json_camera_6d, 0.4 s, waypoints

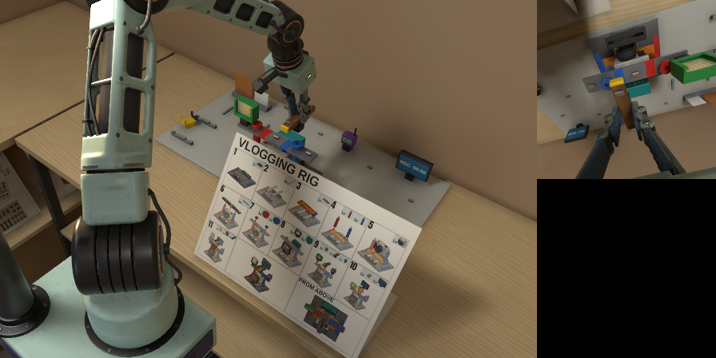R 72 -160 1193, 17 50 85, -79 -45 42, 21. Base. Camera 912, 5 -73 -69
{"arm": {"position": [0.072, -0.160, 1.193], "rotation": [-0.586, 0.746, -0.318, -0.793, -0.445, 0.416], "gripper": 0.021}, "base": [0.000, 0.000, 0.000]}

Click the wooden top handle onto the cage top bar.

{"arm": {"position": [0.026, -0.158, 1.184], "rotation": [-0.585, 0.744, -0.323, -0.793, -0.444, 0.416], "gripper": 0.000}, "base": [0.000, 0.000, 0.000]}
